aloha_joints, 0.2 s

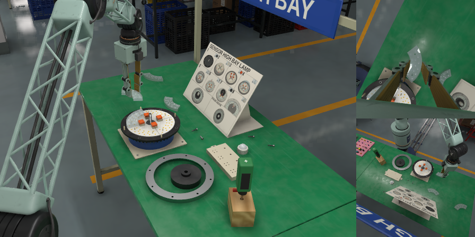R joints 35 49 70 3 58 -59, 830 -541 121, 5 1 -100, 39 -92 1, 42. Torso joints 34. Camera -592 -102 913, 76 -36 -54, -43 -90 -1
[0.609, 0.860, 1.228, 0.047, 1.016, -1.034, 0.24, 0.034]

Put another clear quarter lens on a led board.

[0.657, 0.805, 1.312, 0.038, 1.012, -1.210, 0.21, 0.034]
